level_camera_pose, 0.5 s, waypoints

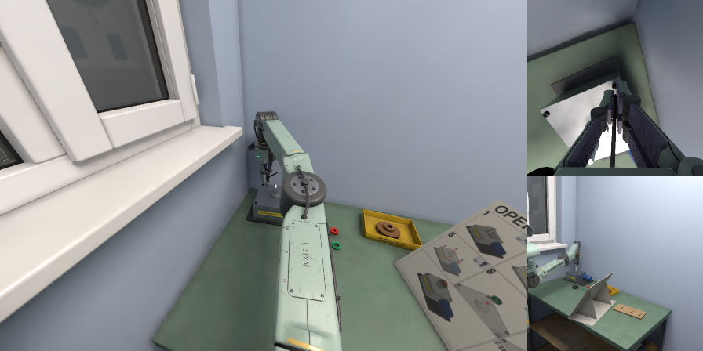R 5 415 672, -2 100 2, 59 0 81, 3. Base. Camera 537, 0 51 86, 100 0 0
R501604418498600502559500581003 B500500500

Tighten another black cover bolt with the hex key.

R501602419498600502528499596000
